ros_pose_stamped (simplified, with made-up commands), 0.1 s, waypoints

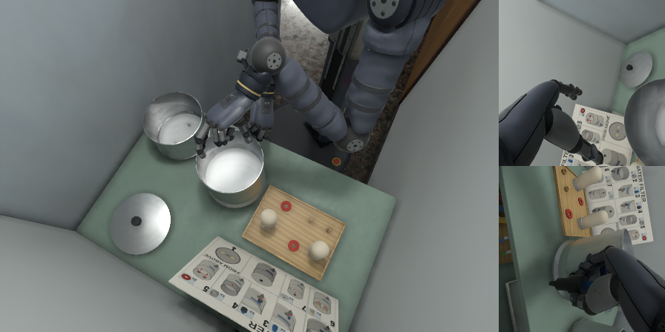R 333 110 120, 42 -14 -90, 30 96 -1, 27, tips 15 25 125, 23 68 125, 6 66 125, -10 43 56, -22 42 51. L 460 219 357, 26 45 -85, -97 12 -23, 96, tips 15 12 123, 23 -106 124, 6 -105 126, -10 -40 66, -22 -39 59. Base. Camera 508 519 995, -11 -33 -94, -88 46 -6
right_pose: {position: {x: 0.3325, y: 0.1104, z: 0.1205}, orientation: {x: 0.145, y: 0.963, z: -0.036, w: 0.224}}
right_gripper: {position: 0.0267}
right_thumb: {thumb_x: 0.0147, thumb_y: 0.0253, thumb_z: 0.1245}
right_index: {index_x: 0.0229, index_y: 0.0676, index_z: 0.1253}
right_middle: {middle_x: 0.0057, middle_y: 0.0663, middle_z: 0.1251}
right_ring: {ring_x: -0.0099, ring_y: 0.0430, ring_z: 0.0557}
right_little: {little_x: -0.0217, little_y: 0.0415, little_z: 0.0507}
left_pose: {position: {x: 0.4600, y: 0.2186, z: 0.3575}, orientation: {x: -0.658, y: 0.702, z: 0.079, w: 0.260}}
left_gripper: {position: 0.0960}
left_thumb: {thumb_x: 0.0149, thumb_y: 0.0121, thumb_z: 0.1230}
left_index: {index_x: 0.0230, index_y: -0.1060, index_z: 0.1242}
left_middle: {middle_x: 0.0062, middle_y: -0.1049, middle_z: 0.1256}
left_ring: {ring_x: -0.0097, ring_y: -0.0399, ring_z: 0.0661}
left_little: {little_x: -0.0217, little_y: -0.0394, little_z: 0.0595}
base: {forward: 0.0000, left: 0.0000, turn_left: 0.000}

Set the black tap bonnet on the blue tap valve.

right_pose: {position: {x: 0.3333, y: 0.1103, z: 0.1209}, orientation: {x: 0.140, y: 0.964, z: -0.036, w: 0.223}}
right_gripper: {position: 0.0132}
right_thumb: {thumb_x: 0.0152, thumb_y: 0.0272, thumb_z: 0.1240}
right_index: {index_x: 0.0229, index_y: 0.0666, index_z: 0.1248}
right_middle: {middle_x: 0.0057, middle_y: 0.0658, middle_z: 0.1247}
right_ring: {ring_x: -0.0101, ring_y: 0.0433, ring_z: 0.0556}
right_little: {little_x: -0.0214, little_y: 0.0415, little_z: 0.0507}
left_pose: {position: {x: 0.4699, y: 0.2162, z: 0.3471}, orientation: {x: -0.659, y: 0.702, z: 0.078, w: 0.258}}
left_gripper: {position: 0.0786}
left_thumb: {thumb_x: 0.0149, thumb_y: -0.0021, thumb_z: 0.1241}
left_index: {index_x: 0.0237, index_y: -0.0918, index_z: 0.1250}
left_middle: {middle_x: 0.0062, middle_y: -0.0934, middle_z: 0.1254}
left_ring: {ring_x: -0.0098, ring_y: -0.0408, ring_z: 0.0659}
left_little: {little_x: -0.0215, little_y: -0.0394, little_z: 0.0595}
